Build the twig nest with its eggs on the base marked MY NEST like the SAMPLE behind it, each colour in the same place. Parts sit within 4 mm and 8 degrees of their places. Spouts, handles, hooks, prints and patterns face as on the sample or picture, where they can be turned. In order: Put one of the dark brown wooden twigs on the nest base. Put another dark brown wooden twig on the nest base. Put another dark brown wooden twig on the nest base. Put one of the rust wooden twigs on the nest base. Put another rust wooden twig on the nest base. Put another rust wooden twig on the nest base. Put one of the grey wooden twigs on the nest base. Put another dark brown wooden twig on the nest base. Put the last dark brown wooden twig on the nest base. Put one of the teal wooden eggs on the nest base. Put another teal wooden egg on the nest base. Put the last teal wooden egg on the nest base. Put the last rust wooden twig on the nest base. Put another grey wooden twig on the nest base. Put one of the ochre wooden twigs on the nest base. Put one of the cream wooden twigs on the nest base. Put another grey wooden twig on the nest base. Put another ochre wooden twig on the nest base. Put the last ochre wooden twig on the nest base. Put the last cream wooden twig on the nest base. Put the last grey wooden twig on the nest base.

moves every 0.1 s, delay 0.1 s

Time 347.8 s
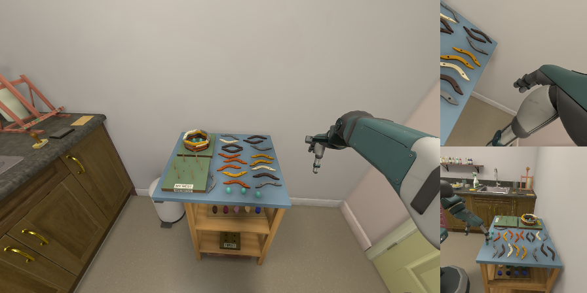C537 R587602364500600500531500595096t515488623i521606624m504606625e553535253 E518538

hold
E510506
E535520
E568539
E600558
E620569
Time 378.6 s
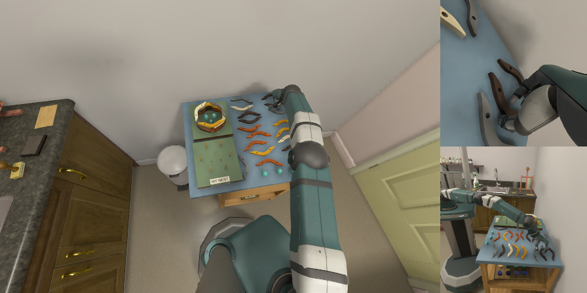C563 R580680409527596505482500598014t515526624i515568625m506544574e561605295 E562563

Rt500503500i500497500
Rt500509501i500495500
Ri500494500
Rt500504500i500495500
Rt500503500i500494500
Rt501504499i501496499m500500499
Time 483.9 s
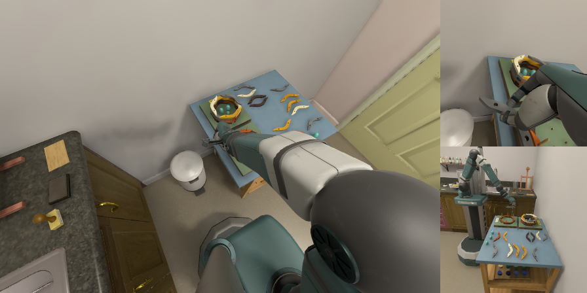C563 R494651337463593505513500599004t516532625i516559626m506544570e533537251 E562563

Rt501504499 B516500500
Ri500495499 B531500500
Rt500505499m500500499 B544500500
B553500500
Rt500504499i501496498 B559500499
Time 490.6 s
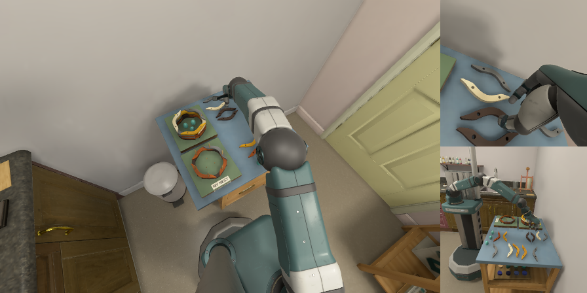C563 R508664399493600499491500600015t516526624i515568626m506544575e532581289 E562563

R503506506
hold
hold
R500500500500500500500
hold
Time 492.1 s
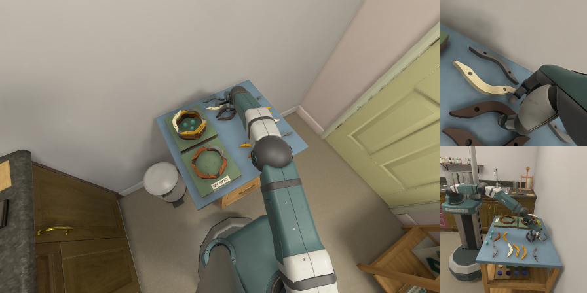C563 R510680403495600499490500599015t516526624i515568626m506544575e533596294 E562563

hold
hold
Rt499505500i500494500
hold
Rt500505500i500493500
Rt500504500i500494500
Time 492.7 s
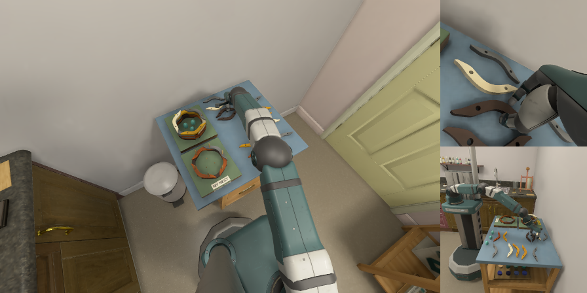C563 R510680403495600499490500599008t515530624i515563626m506544575e533597294 E562563

Rt500504500
Rt500502500
Rt500503499i501495498m500500498
Rm500500497
Rt501504499i501494499
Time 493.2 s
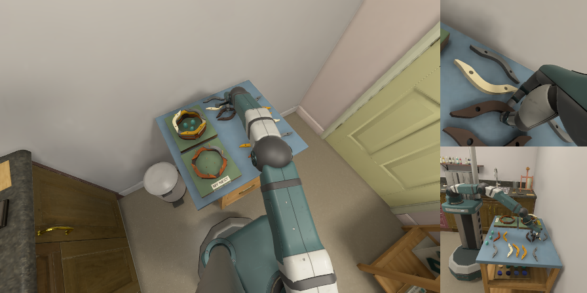C563 R510680403495600499490500599004t515532625i516558626m506544574e533596294 E562563

Rm500500497
R500497500
R500492500m500500498
R499483499500499500500t500504499i500496498
R498472497500499499500
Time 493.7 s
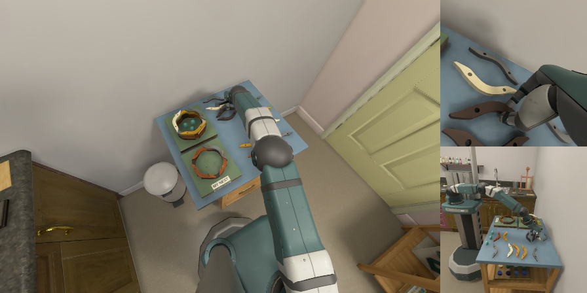C563 R510678403495600499490500599004t515532625i516558626m507544570e533596293 E562563

R494462493501497498500t500503499i500497499m500500501
R488458485501494497500t500504499
R482459478502491496500t501505499i501496499
R478465471502488495500
R475471466503486494500m500500499
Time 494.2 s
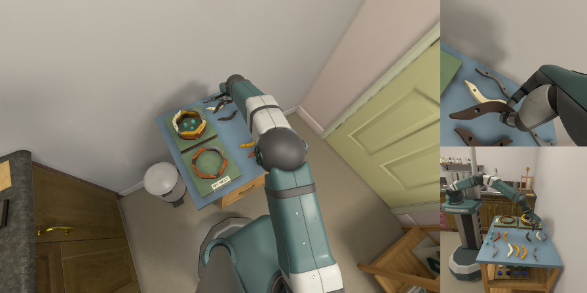C563 R504658396500600502479498598004t515532624i516558626m507544571e531578288 E562563

R473477463503485493500
R473482461503485493500
R474487461504485493500
R476490460504485493500
R477492459504484493500
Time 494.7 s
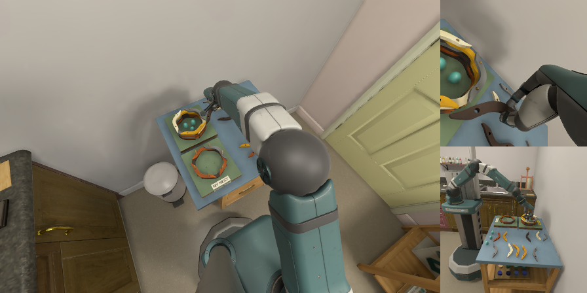C563 R491648376511599511452495588004t515532625i516558626m507544570e527557274 E562563

R478495459504484493500
R480497460504485493500
R481499460504485494500
R482501459505485494500
R484503459505485493500
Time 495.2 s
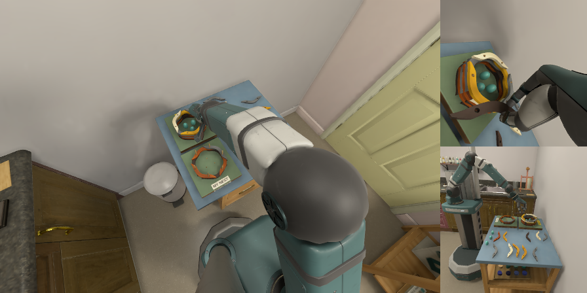C563 R481646355518595525428496570004t515532625i516558626m507544570e524546260 E562563

R486504458505485493500
R488507460505486494500
R489509464504487495500
R492510472503490496500
R495510482502493497500
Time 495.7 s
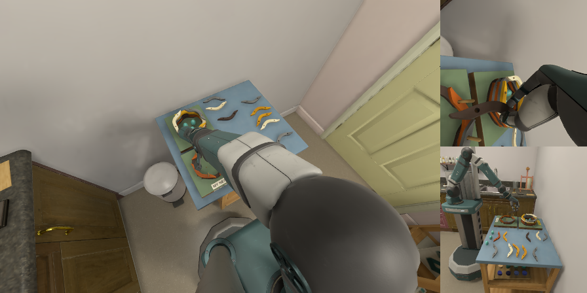C563 R474649335521590539412499548004t515532625i516558626m507544570e523539250 E562563

R497508490
R499504496500499500500
hold
hold
hold
R499502501499501501500
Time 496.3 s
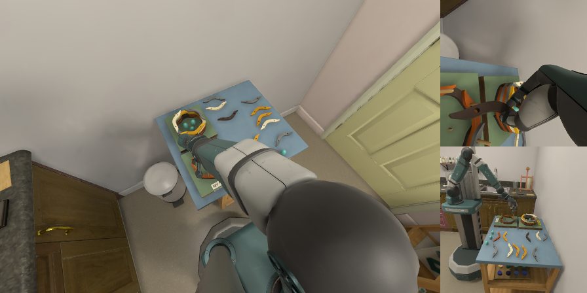C563 R473652331520589541410500544004t515532625i516558626m507544570e523539249 E562563

R499505501498502501500
R499509500497503501500
R499510500497503501500
R500509501
R501508502
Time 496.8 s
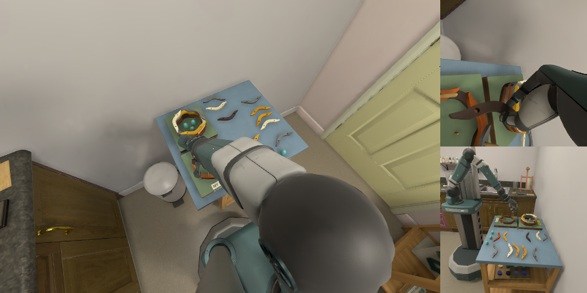C563 R473655332520591537412500548004t515532625i516558626m507544570e521541251 E562563

R502508503
R503507504500501500500
R502507503
R501507502
R501504501
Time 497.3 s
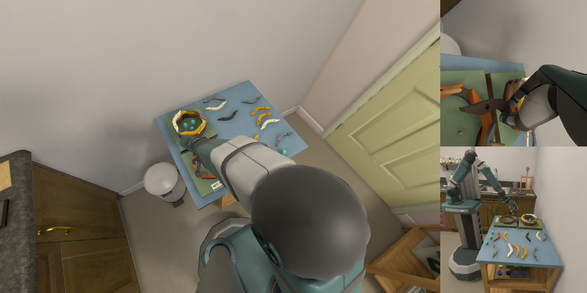C563 R474660333521591536413501549004t515532625i516558626m507544570e520543254 E562563

hold
hold
hold
R500496500
R500491499
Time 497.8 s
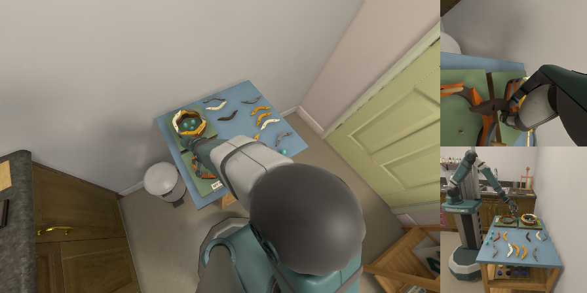C563 R474660333521591536413501549004t515532625i516558626m507544570e520543255 E562563

R498487495501499500500
R495486490501498500500
R493490484501496500500
R492496480501495499500
R493501483500496500500
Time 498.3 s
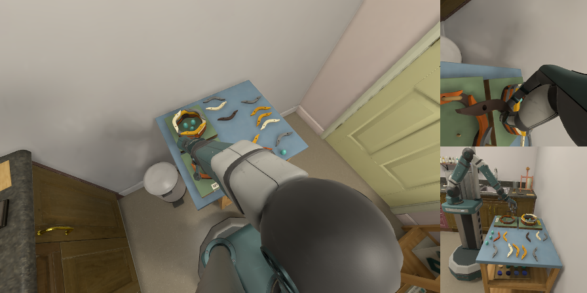C563 R472654328519590539411500545004t515532625i516558626m507544570e521540250 E562563

R495503489500498500500
R497502494
R498500498500499500500
hold
R500500500
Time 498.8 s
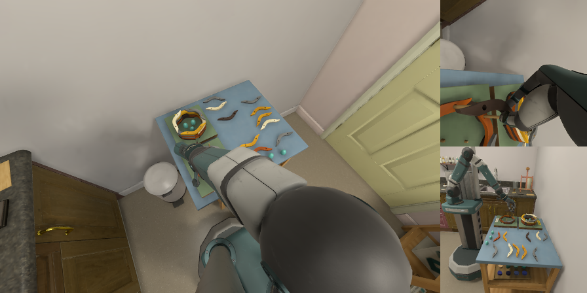C563 R470655324518590540409500542004t515532625i516558626m507544570e521539248 E562563

R501500501
R502499504500501500500
R504498509500502500500
R507500515500503500500
R509503519500504500500
R507506516500504500500
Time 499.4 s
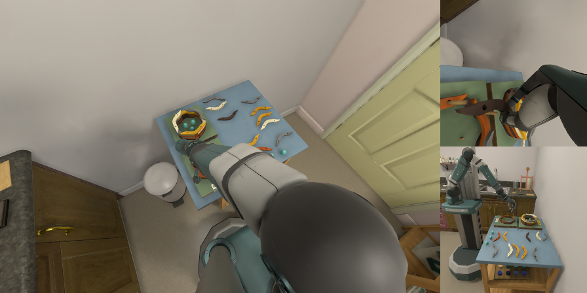C563 R471655328519590539410500544004t515532625i516558626m507544570e521540249 E562563

R505508510
R503508505500501500500
R502507502
R501507501
R501507501
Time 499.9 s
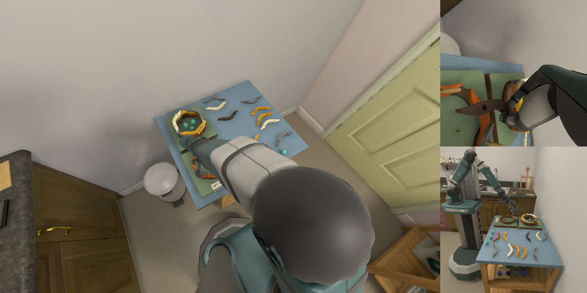C563 R474659333521590538412500548004t515532625i516558626m507544570e520543254 E562563

hold
R500502500
hold
R500500500
R500496500
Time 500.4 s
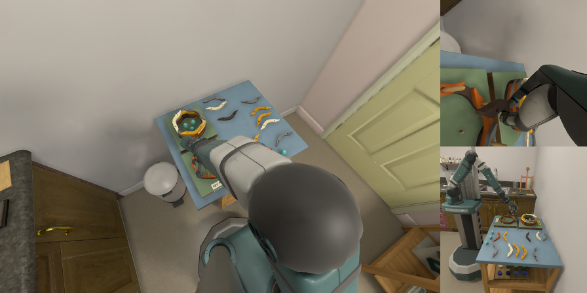C563 R474661333521590538412500548004t515532625i516558626m507544570e519544255 E562563

R500491499
R498486495
R496485490500498500500
R494490484500497500500
R492496480500496500500
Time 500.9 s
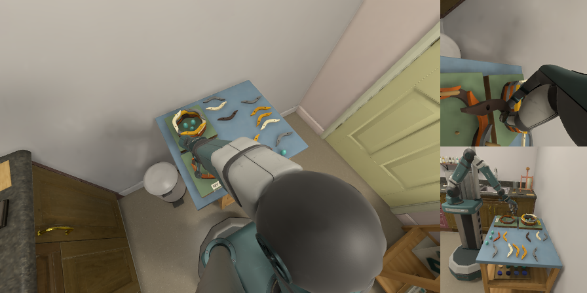C563 R473656331520590538412500547004t515532625i516558626m507544570e521541251 E562563

R492501483500497500500
R495502489500498500500
R498502494
hold
R499500499
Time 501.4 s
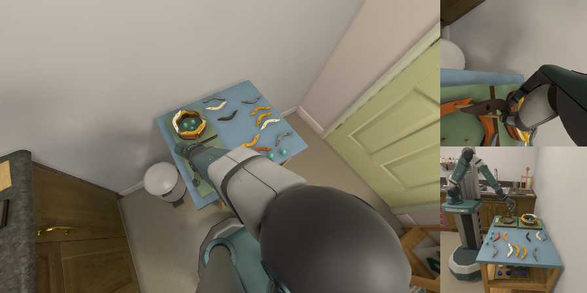C563 R470655324519590539409500542004t515532625i516558626m507544570e521539248 E562563

hold
hold
R500502500
R499505500501500500500
R499506500
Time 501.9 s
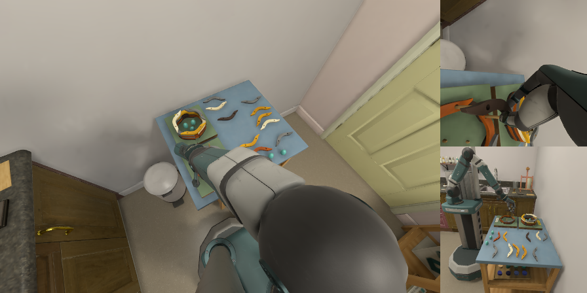C563 R470656324518590539409500542004t515532625i516558626m507544570e520539248 E562563

R500506500
R500507500500500500500
R500507500
R500507500
R500506499
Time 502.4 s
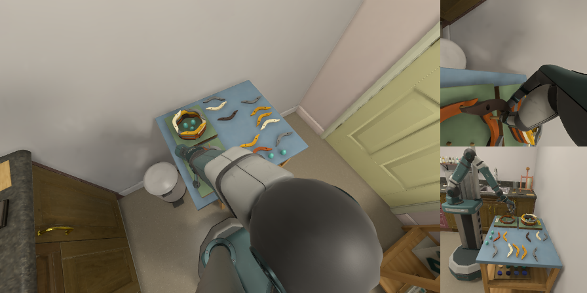C563 R470660324518590540409500542004t515532625i516558626m507544570e519541250 E562563

hold
hold
R500500500
Ri500496499
hold
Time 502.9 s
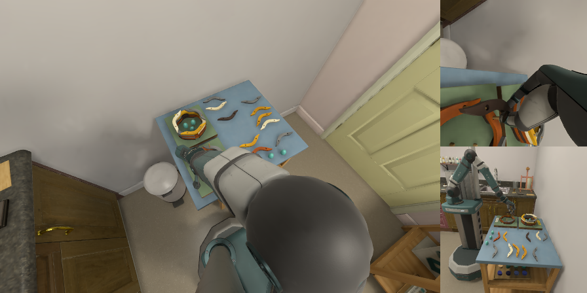C563 R470661324518590540409500542004t515532625i516558626m507544570e518542251 E562563

R500504500
R500508500t501504499
R500514500m500500501
R500518500
R500516500t500503499i500497499
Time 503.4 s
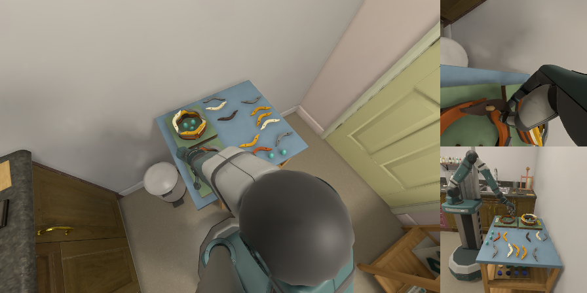C563 R470666324518590540409500542004t515532625i516558626m507544570e517543253 E562563

R500510500
R500504499
Rt501505499i501496499
R500500500
R500500500m500500499
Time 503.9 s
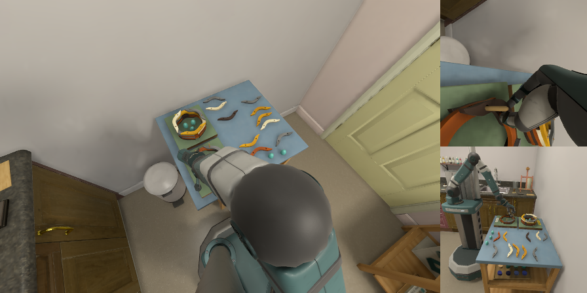C563 R470669324518590540409500542004t515532625i516558626m507544571e515546256 E562563

Rt500504499i500497499
Rt500501500i500499500m500500499
Rt500499500i500501500m500500501
Rt500497500i500503500m500500501
Rt500495500i499505500
Rt500492499i499510499m500500502
Rt500496500i499508500
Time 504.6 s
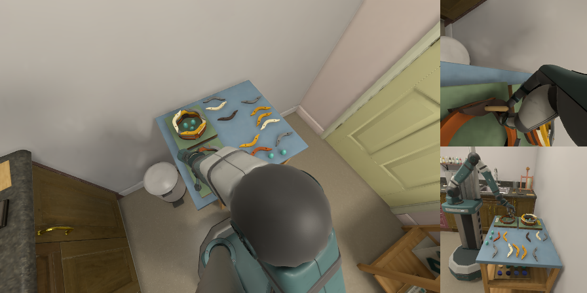C563 R470669324518590540409500542008t515529625i516560626m507544571e515546256 E562563

Rt500499500i500505500
R500499500t500502500i500501500m500500502
R500494500
R500487500
R501475502500501500500
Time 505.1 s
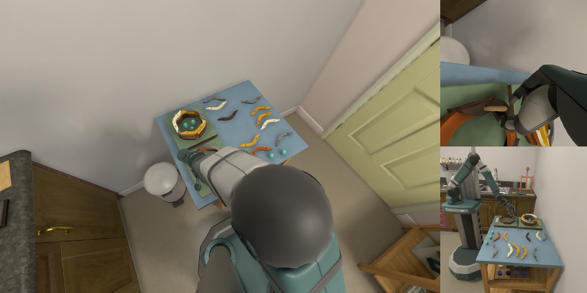C563 R470668324518590540409500542015t515526624i515567626m507544574e515546255 E562563

R503464506499503501500
R506462518497508503500
R510467529495512504500
R514478536494515505500
R516489538494516506500
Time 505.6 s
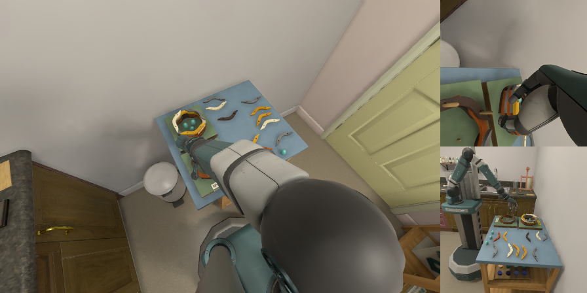C563 R472652331518592534414498551014t515526624i515567626m507544574e522540250 E562563

R518498539495516506500
R520502539495516506500
R522505538495516506500
R523507538495516507500
R524510538496516507500
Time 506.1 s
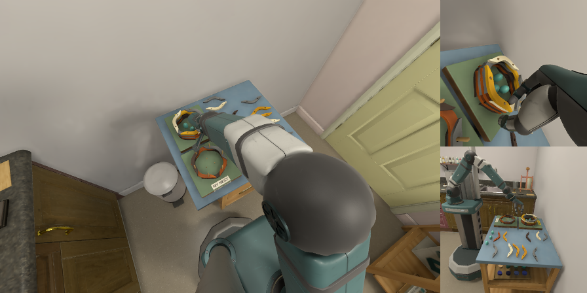C563 R481651351515597518434497575014t515526624i515567626m507544574e524545259 E562563

R526512537496516507500
R527513536496516507500
R529514536496516507500
R531517536496516507500
R531518534497516507500
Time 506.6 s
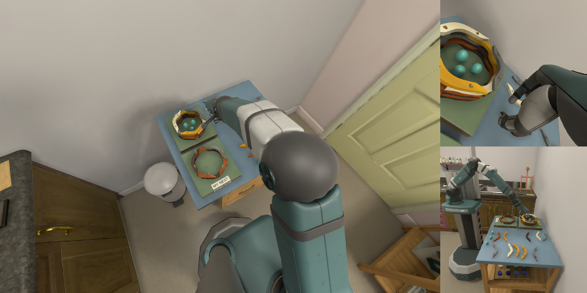C563 R494657370507600506460497592014t515526624i515567626m507544574e527556273 E562563

R530518531497515506500
R528517527498514506500
R522514520499510504500
R514509512500506502500
R506504505
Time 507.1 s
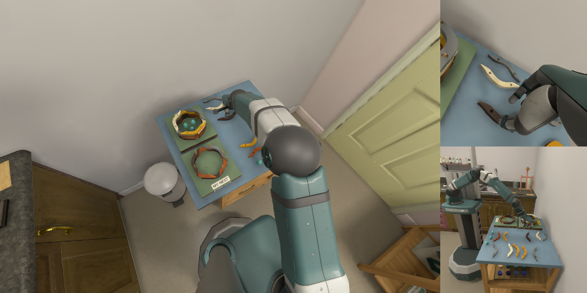C563 R508667385496600500486500599014t515526624i515567626m507544574e532569283 E562563

R503501501500501500500
hold
hold
R500504500
R501510500
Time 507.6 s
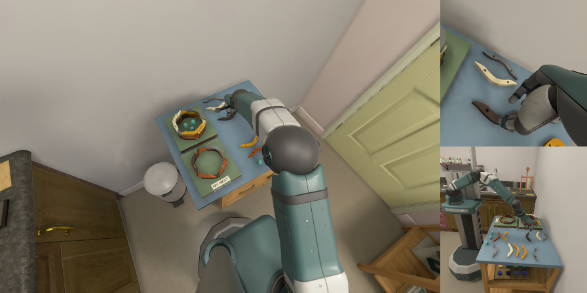C563 R510668387495600499488500599014t515526624i515567626m507544574e533570284 E562563

R501518500
R501522500
R501520499
R501515500
R500511500
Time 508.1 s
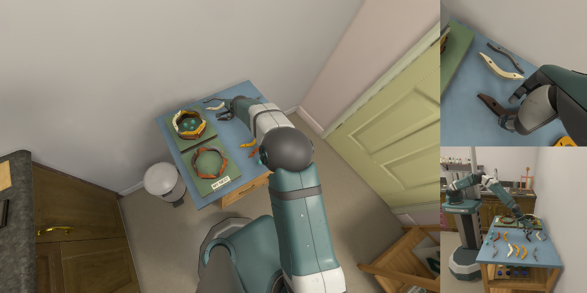C563 R510677387496600499488500599014t515526624i515567626m507544574e533575287 E562563

R500507500
R500503500
hold
hold
R500500499t500504500i500494500
hold
